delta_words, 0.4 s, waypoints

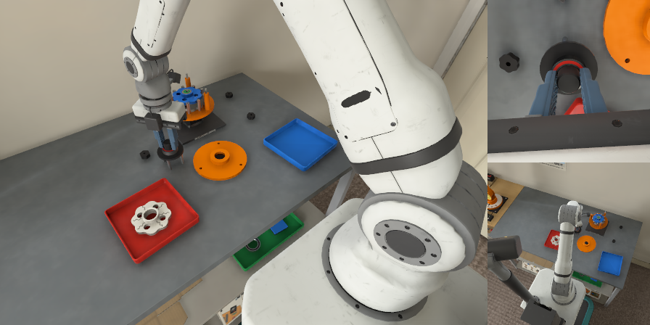R -196 467 523, 0 100 0, 97 0 -23, 24. Base. Camera 541, 0 72 70, 100 0 0

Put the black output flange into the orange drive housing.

R up 23 close 10 B501500500
